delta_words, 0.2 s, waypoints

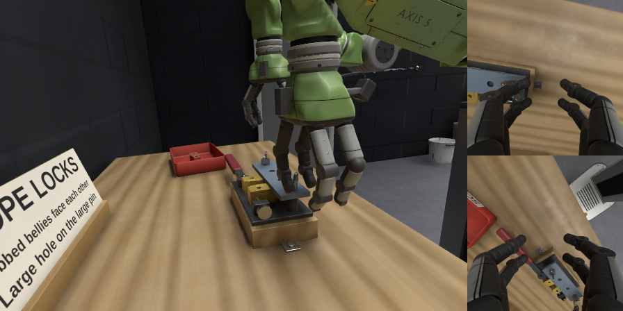R 85 92 624, 0 100 0, 91 0 -41, 59, tips 18 -38 146, 18 38 146, -18 38 146, -18 -38 146. L 96 142 321, 0 100 0, 31 0 -95, 46, tips 19 31 146, 18 -31 147, -18 -31 147, -18 31 147. Base. Camera 1100, -2 27 96, 100 7 0

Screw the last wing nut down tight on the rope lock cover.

R right 0 open 1t500500500i500500500m500500500r500500500 L left 35 near 1 ccw 1 open 1t500499500i500500500m500500500r500500500
